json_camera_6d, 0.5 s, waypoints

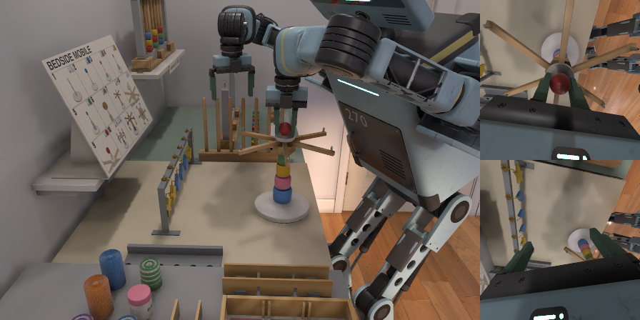R -24 -208 1198, 1 90 43, 94 -15 30, 110. L 128 -86 1079, 1 90 44, 99 6 -13, 34. Base. Camera 653, -1 -90 -43
{"right": {"position": [-0.024, -0.208, 1.198], "rotation": [-0.336, -0.404, 0.851, 0.942, -0.149, 0.301], "gripper": 0.110}, "left": {"position": [0.128, -0.086, 1.079], "rotation": [0.142, -0.436, 0.889, 0.990, 0.056, -0.130], "gripper": 0.034}, "base": [0.000, 0.000, 0.000]}

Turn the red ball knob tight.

{"right": {"position": [-0.023, -0.208, 1.197], "rotation": [-0.336, -0.404, 0.851, 0.942, -0.149, 0.301], "gripper": 0.110}, "left": {"position": [0.129, -0.086, 1.079], "rotation": [0.903, -0.199, 0.380, 0.428, 0.390, -0.815], "gripper": 0.024}, "base": [0.000, 0.000, 0.000]}
